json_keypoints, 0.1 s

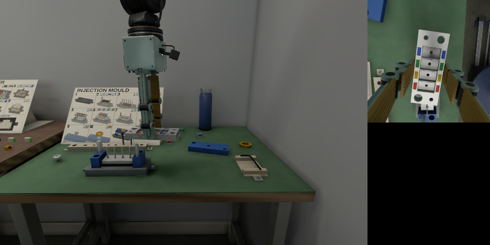R 610 -407 926, 0 -1 -100, -99 16 -1, 57. Base. Camera 97 -494 1089, 96 -1 -28, -1 -100 -1
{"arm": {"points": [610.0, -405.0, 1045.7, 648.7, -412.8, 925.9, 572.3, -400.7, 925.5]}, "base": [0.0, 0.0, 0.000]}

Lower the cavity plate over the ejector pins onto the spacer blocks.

{"arm": {"points": [614.6, -351.8, 1045.7, 650.6, -355.7, 925.6, 578.2, -348.8, 925.8]}}
